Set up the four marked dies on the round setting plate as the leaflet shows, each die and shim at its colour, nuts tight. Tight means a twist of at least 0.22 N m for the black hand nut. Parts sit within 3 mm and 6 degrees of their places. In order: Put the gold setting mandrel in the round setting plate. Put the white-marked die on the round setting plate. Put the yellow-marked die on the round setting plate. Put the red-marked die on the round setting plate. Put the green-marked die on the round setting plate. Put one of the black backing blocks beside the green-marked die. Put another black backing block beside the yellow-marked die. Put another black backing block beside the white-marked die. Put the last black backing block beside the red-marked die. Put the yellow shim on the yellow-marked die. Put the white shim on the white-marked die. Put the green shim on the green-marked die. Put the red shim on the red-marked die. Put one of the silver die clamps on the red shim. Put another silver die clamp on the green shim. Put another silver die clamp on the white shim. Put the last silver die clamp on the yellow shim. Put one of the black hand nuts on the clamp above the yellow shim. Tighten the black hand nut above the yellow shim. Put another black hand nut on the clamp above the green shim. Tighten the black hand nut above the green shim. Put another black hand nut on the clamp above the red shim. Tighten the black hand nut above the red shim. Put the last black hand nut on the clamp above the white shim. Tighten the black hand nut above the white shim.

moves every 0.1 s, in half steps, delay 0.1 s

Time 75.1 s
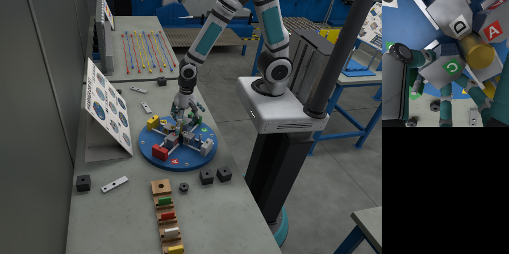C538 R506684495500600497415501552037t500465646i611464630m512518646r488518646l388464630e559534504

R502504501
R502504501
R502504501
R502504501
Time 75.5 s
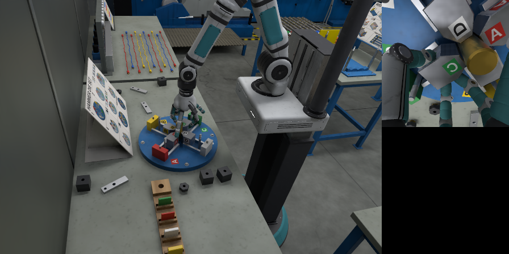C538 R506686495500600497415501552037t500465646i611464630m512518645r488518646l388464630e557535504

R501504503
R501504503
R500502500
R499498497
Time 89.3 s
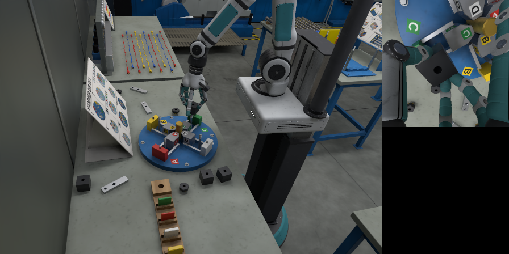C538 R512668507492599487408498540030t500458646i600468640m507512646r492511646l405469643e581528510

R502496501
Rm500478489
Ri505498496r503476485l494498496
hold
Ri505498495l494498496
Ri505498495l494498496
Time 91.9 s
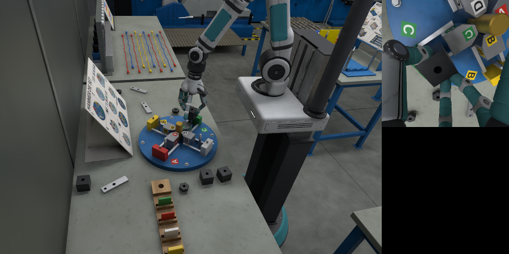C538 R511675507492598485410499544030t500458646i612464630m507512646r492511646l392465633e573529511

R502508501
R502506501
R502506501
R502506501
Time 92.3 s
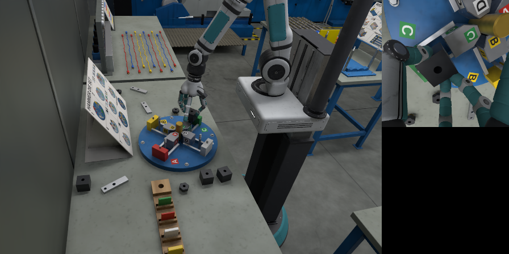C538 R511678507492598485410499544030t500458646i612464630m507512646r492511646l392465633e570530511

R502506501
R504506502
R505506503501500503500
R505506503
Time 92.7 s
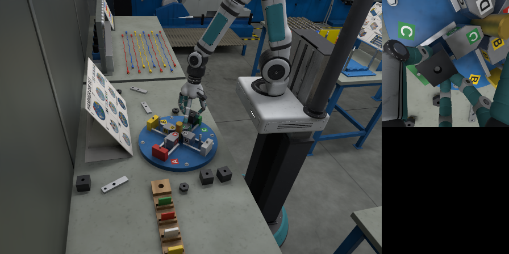C538 R511680507491598485410498544030t500458646i612464630m507512646r492511646l392465633e568531511

R506506501501500503500
R504508502
R504508502
R504508502
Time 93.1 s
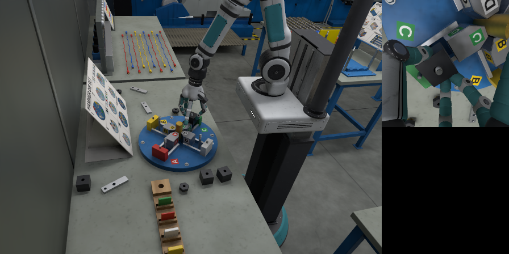C538 R512683507490598485410497544030t500458646i612464630m507512646r492511646l392465633e566531511

R504506502
R504506502
R504508502
R504508502
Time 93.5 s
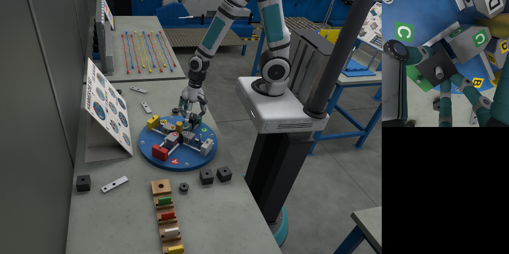C538 R512685507490598485410497544030t500458646i612464630m507512646r492511646l392465633e563532512

R504508502
R504508502
R504508502
R501506503499500497500
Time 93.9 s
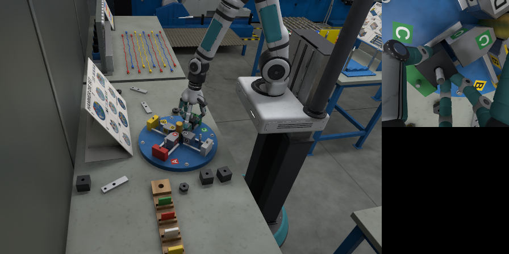C538 R512688507490598485410497544030t500458646i612464630m507512646r492511646l392465633e560534512

R501506503
R500508504497500496500
R500508504
R501506503
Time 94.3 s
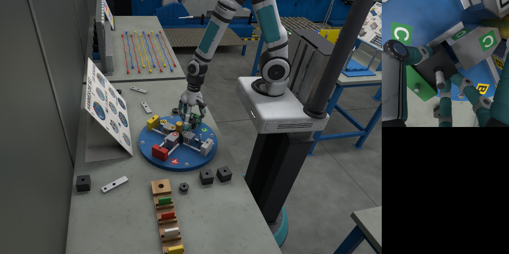C538 R511690507492598484410500544030t500458646i612464630m507512646r492511646l392465633e557535513

R504502502
hold
hold
Rt500502498m504506500r496505500l496499496
Rt500481499r496506500
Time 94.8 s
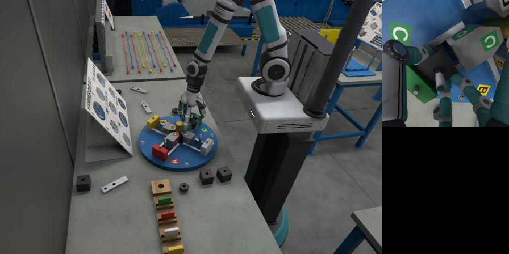C538 R511691507492598484410500544031t500458646i612464630m507512646r493511646l392465633e556536513

Rt500480499m504506500r496506500
Rt500480499m505505499r495506500
R500502500t500500501m503503501r498502501
Rt500509501m502501501r500500501
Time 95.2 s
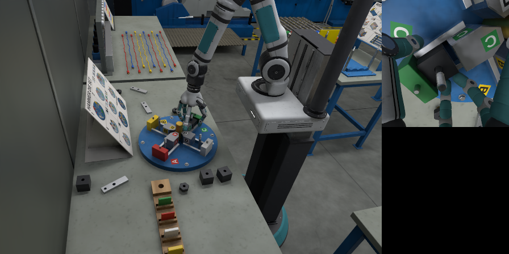C538 R511691507492598484410500544056t500437645i612464630m512519645r488518645l389464629e556536513

Rt500511501m500499501r501498501
hold
hold
hold
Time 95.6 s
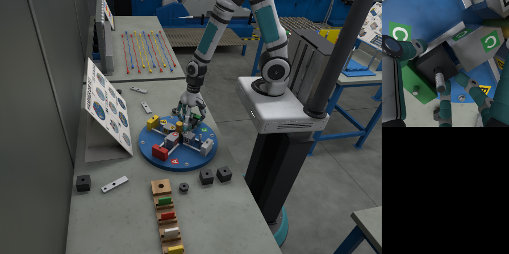C538 R511691507492598484410500544047t500448646i612464630m513518647r488517647l389464629e556536513

hold
R501478503t500511500i501500499m511514500r488516500l498499500
R502452501t500508500m513517500r486519500
R505424496502494501500t500502500m513517500r486519500
R507406483504484502500t500493500m510513500r490514500
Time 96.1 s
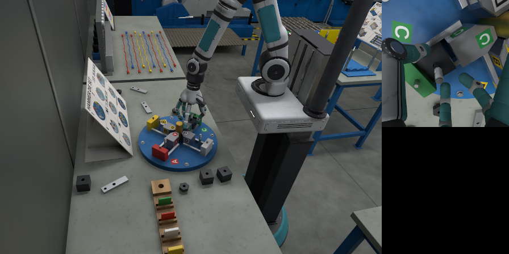C538 R511684507492598484410500544064t500456647i612464629m522531647r478530647l387463629e566531511

R514412453506460501500t500492500m507509500r493509500
R521432420509434500500
R525466400511416501500i500500501r498503500
R527496392509408500500
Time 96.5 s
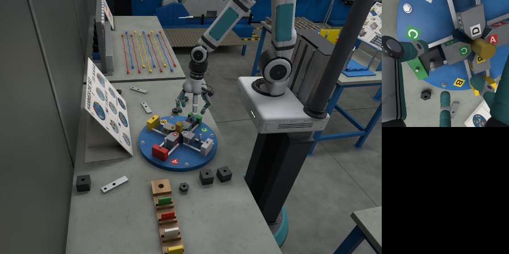C538 R515668495495599488400496509087t500448647i613464629m530541647r470541647l387463629e583527507

R526512389507404499500m500501500
R527516387505402498500i499500500
R527516387505402496500
R529514388503404495500i501499499
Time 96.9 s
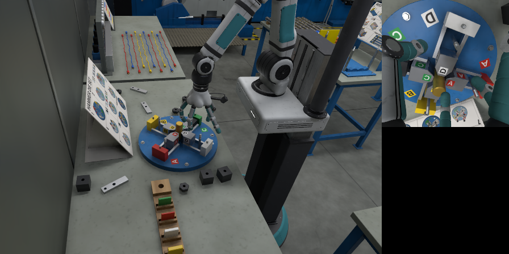C538 R521670471502600494420498441088t500448647i611464631m530542647r469542647l387463629e577529500

R529514388499404493500i502499498
R530516386498402492500i504499496
R530516386496402491500i502500498
R528520390494406490500i501500499
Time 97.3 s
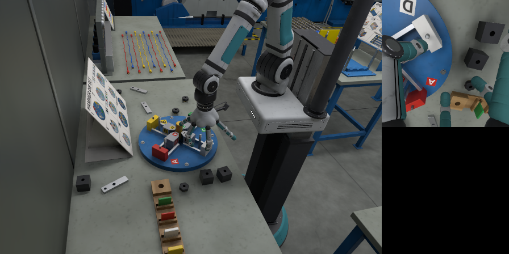C538 R527673446509600500479502402088t500448647i612463629m530542647r469542647l387463629e571533487

R525536404494420490500
R520550425494436490500
R512552457495462493500
R506544485496484498500
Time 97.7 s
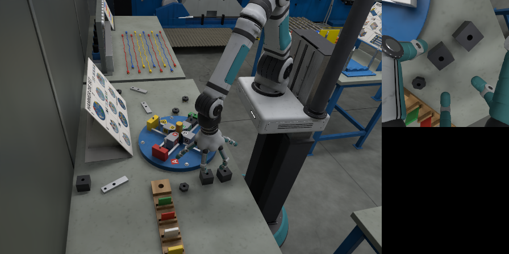C538 R532681428515599504533499406088t500448647i613463629m530542647r469542647l387463629e564540472

R503524499
hold
hold
hold
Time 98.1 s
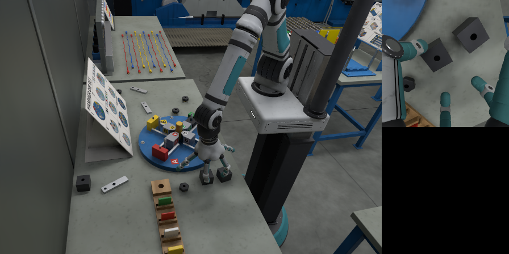C538 R533686427515599504537498407088t500448647i613463629m530542647r469542647l387463629e563542471

R502516501t500502500m499498500r501498500
R500532500
R500538500501500498500t500510498i496501503m495493498r505493498l503501503
R501538503t500502500i499500500m499498500r501498500l500500501
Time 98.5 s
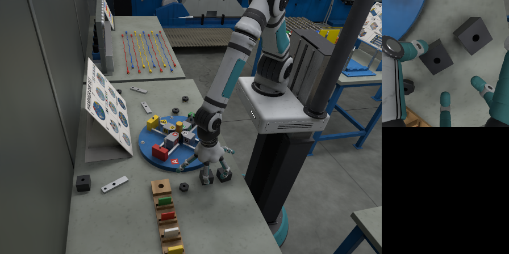C538 R533690426515599504537498407085t500450647i613464629m530541647r470541647l387463629e560545467

R501532503t500506499i499500501m496495499r504495499l502501502
R502522501t500497501i502499498m501502501r499502501l499500499
R502510501
hold
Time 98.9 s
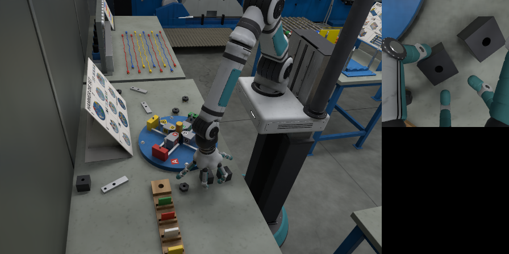C538 R533697426516599505537498407077t500454646i612464630m527538646r473538646l390464632e557548464

hold
Rl496499496
Rt500502500m499498500r501498500l497499497
Rt500505500m497496500r503496500
Rt500505500m497496500r503496500
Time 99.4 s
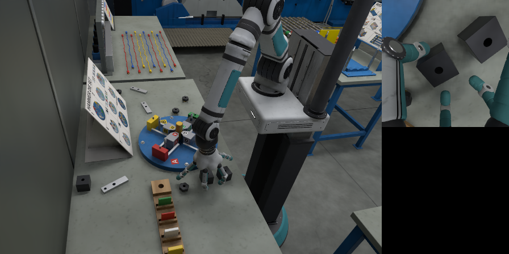C538 R533697426516599504537498407077t500454647i612463629m527538647r473538647l390464632e557548464

Rt500505500m497496500r503496500
Rt500505500m497496500r503496500
Rt500501500m497496500r503496500
Rt500499500m497496500r503496500
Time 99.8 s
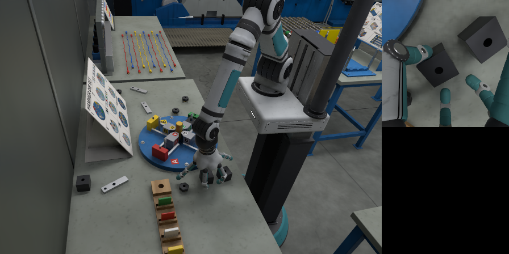C538 R533697426516599504537498407067t500457647i612463629m524533647r476533647l390464632e557548464

Rm497496500r503496500
Rm497496500r503496500
Rm497496500r503496500
Rm497496500r503496500
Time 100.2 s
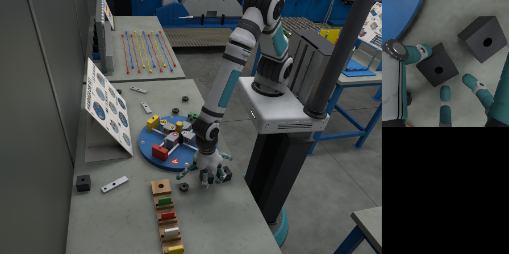C538 R533697426516599504537498407060t500456647i612463629m520528647r479528647l390464632e557548464

Rm497496500r503496500
Rm497496500r503496500
Rm497496500r503496500
Rm497496500r503496500
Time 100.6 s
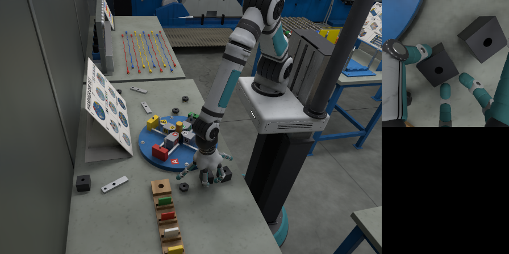C538 R533697426516599504537498407052t500456647i612463629m517524647r483524647l390464631e557548464

Rm497496500r503496500
Rm497496500r503495500
Rm497496500r503495500
Rm497495500r503495500
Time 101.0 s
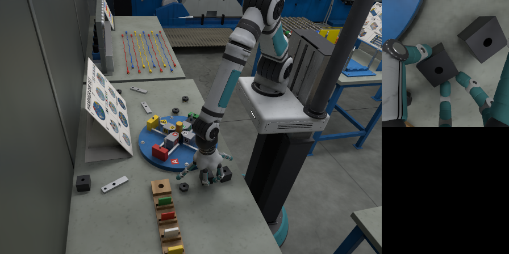C538 R533697426516599504537498407044t500456647i612463629m514519647r486518647l390464631e557548464

Rm497495500r504495500
Rm497495500r504495500
Rm499499500r504495500
Rr504495499
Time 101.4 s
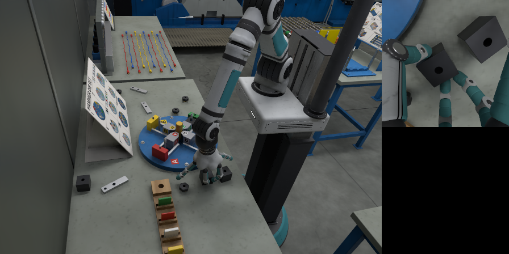C538 R533697426516599504537498407038t500456647i612463629m511516648r490513648l389464631e557548464

Rt500506499m496494497r503495497
Rt500518494i498501502m490486491r508488491l501500500
Rt500528489i496501504m486479485r513481485l503501503
R503498504t500530486i494502505m487479484r514479483l506502505
Rt500530487i494502505m490479486l505502504
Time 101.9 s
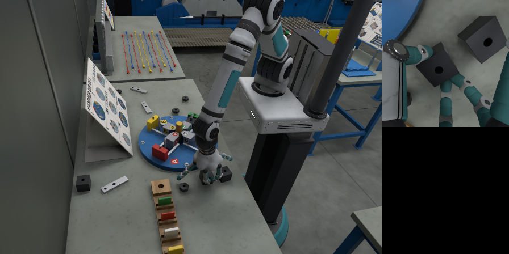C538 R533697426516599504537498407031t500458646i610464631m506513645r493512646l393465634e557548464

R501494503i494502505r512478483l505502504
R501478503i494502505m491479486l505502504
R500454504i494502504
R493428512499504502500i494502504r511477483
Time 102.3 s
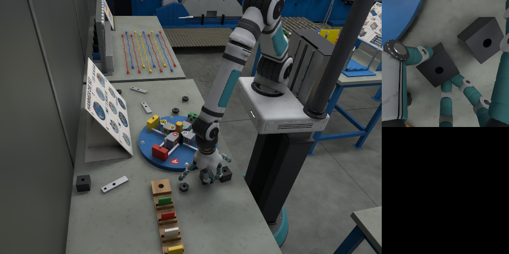C538 R533695426516599504537498407031t500459646i603466637m507513646r493512646l399467639e559546467

R483410523499508502500i494502504m492479486
R469412540500512500500i493502504r510477483
R458426557500518500500i493502504m492478486
R448448570502522501500i494502503
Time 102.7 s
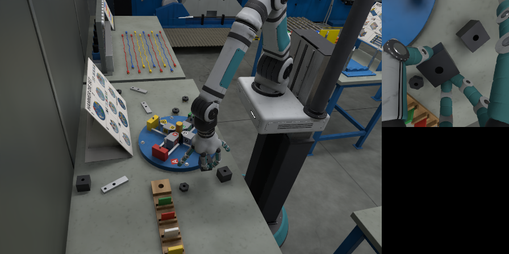C538 R527678433515599502530498405030t500459646i595469642m507513646r493512646l401468640e565537480

R440462577502524501500i495502502m493478486
R438470580502526501500
R438472580502528501500r509476483
R440474581502526501500
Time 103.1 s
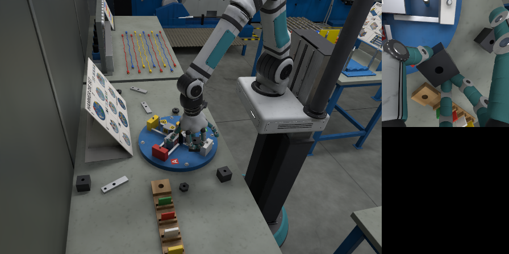C538 R514670449515599500511498401030t500459646i589471645m507513646r493512646l401468640e563535489

R438474580501526503500
R438474580501526503500
R438474580502526501500m494478487r508476484
R438474580501526498500
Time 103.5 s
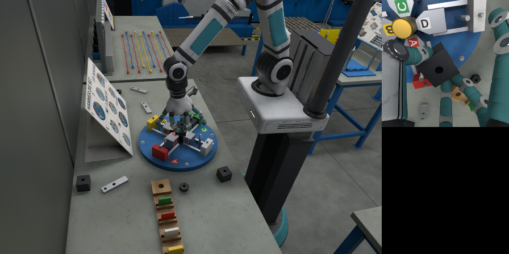C538 R500666466514599496491498400030t500459646i589471645m507513646r493512646l401468640e561534496

R438474580500526500500
R440474581502526501500
R441478579502526501500m495478488r507476484
R445498572500524500500
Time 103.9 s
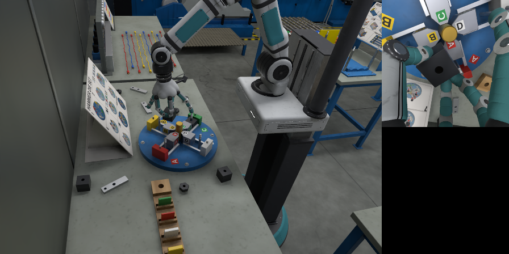C538 R486661483514599493471498404030t500458646i589471645m507512646r493511646l401468640e556536502

R456520560501520498500
R474532536503512499500
R491532513m496478487r506476484
R501518503
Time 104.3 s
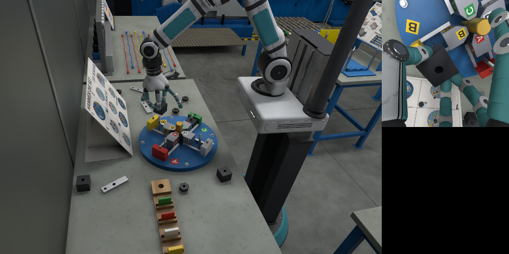C538 R477666493514599492460498408030t500458646i589471645m507512646r493511646l401468640e548540505

hold
Rt500530486m497478487
hold
Ri508498496m498479488r505476484l495498496
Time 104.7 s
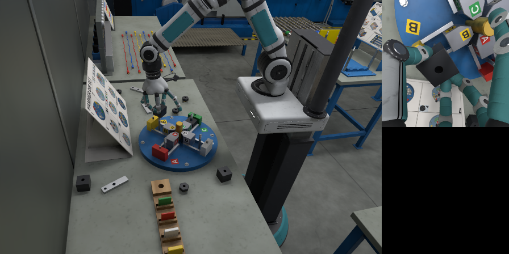C538 R478668493513599492460498408030t500458646i589471645m507512646r493511646l401468640e547541505

Ri514495492
Ri515495491l495498496
Ri512496491l494498496
Ri510497492
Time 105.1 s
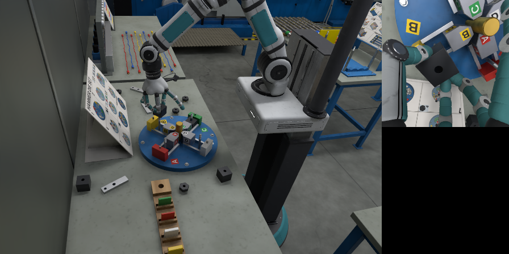C538 R478668493513599492460498408030t500458646i604466636m507512646r493511646l397467638e547541505

Ri508498493l495498495
Rl495498495
Rl495498495
hold
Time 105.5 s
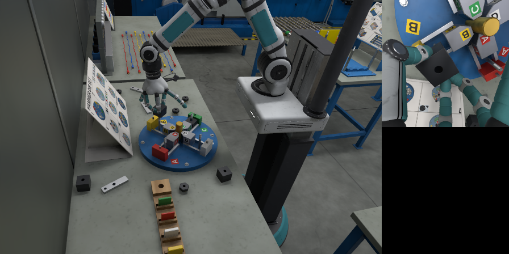C538 R478668493513599492460498408030t500458646i611464630m507512646r493511646l391465632e547541505

hold
R502498501500502500500
R500502500499504497500
R497506501500506496500
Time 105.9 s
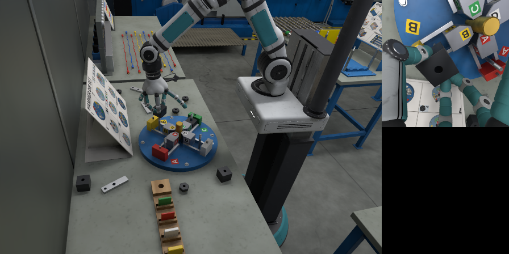C538 R478669493514599492459498409030t500458646i611464630m507512646r493511646l389464630e546541505

R497506501500506496500
R500506500
R502506501
R501506503
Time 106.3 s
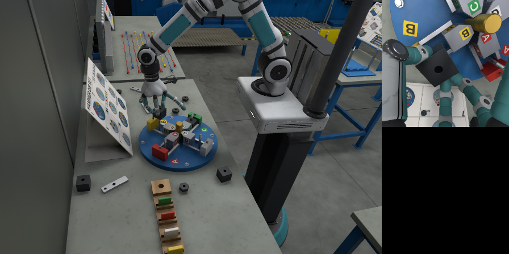C538 R477671493516598491456499410030t500458646i611464630m507512646r493511646l389464630e544543504

R501506503
R502506501
R502506501
R502506501
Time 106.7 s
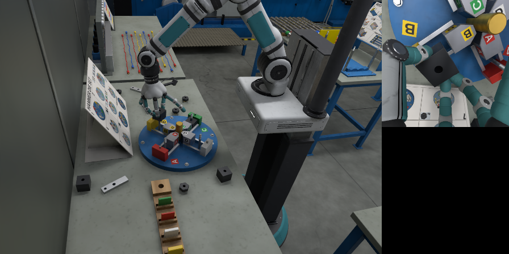C538 R477674493516598491456499410030t500458646i611464630m507512646r493511646l389464630e543544504

R502506501
R504506502
R504506502
R504506502
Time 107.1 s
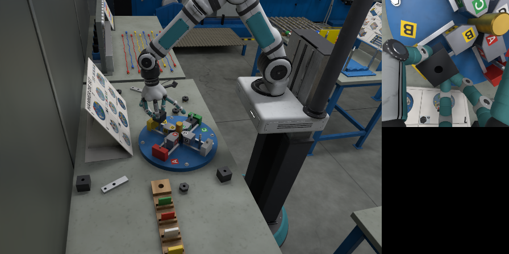C538 R477676493516598491456499410030t500458646i611464630m507512646r493511646l389464630e541545504

R502506501
R502506501
R501508503
R501508503
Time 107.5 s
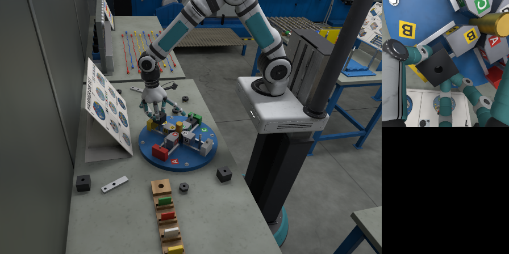C538 R477679492516598491456499410030t500457646i611464630m507512646r493510646l389464630e540546504

R501506503
R503504504499502502500
R502504505
R501504507497500501500
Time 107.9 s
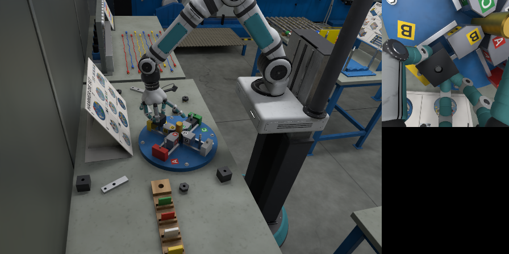C538 R477681493515598490456498410030t500458646i611464630m507512646r493511646l389464630e539546504

R500506504
R502508505
R503508504
R501508503
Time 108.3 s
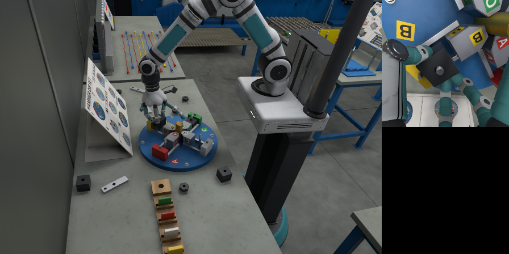C538 R477683493515598489456497410030t500458646i611464630m507512646r493511646l389464630e538548505

R501508503
R501506503
R501506503
R501508503
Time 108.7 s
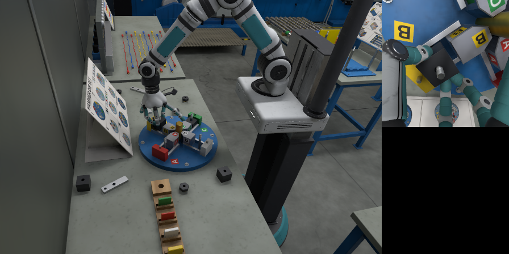C538 R477686493515598489456497410030t500458646i611464630m507512646r493511646l389464630e536549505

R502508505
R502506505
R501506503
R499508502503500499500
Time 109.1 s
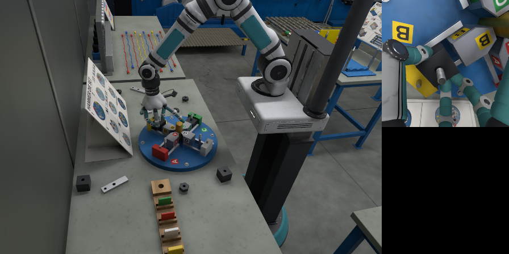C538 R477688493515598489456497410030t500458646i611464630m507512646r493511646l389464630e535550504

R500508500
R500506500503498499500
R499506502
R499504502
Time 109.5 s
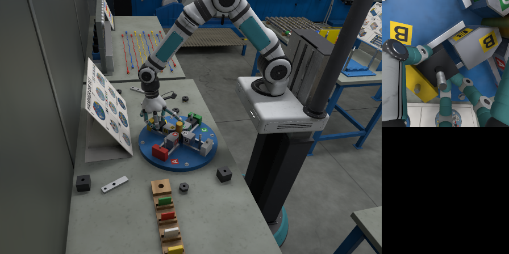C538 R477691493516598491456499410030t500458646i611464630m507512646r493511646l389464630e533552504

R499500502
hold
hold
Rt500506497m503503499r498500498l499500499
Rt500482499m504506500r496506500
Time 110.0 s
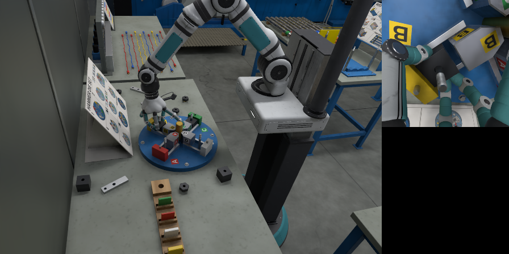C538 R477691493516598491456499410031t500457646i611464630m508512645r493511645l389464630e533552504

R501498503t500480499
R503498504500500500500t500478499m505506500r495505500
R504502502t500499501m502502501r496504501
Rt500509501m501500501r498502501
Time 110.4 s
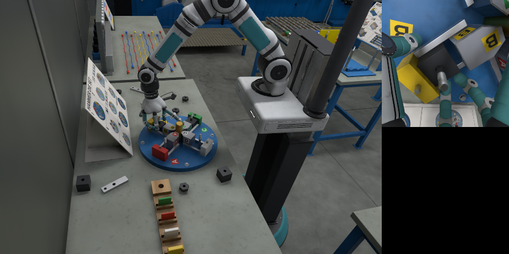C538 R476691493516598492456499410055t500436645i611464630m513518645r488517645l389464630e533552504

Rt500512501m499498501r500500501
Rt500507501r501499501
hold
hold
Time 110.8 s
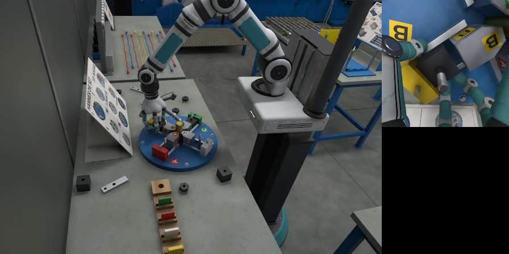C538 R477692493516598492456499410046t500449647i611464630m512517646r488517647l389464630e532552504

Rr501499500
hold
R502496501t500514500i499500502m509512501r492511501
R502478501t500510500m513517500r487517500
R504454502t500503500i500500501m513518500r487518500
R505426498500502500500t500495499i501499499m510514500r489515500
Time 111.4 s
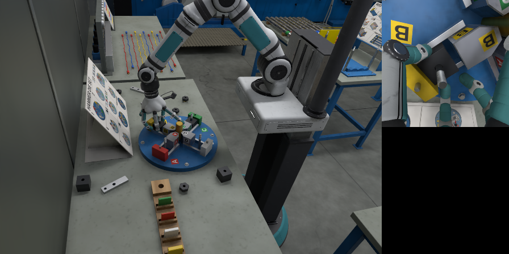C538 R477687493516598491456499410063t500456647i611464630m522531647r478530647l389464630e535550504

R512408491502504501500t500492499m508510500r492511500
R533414472505510503500t500495500
R556434455507516504500i502500498
R571464441509522505500
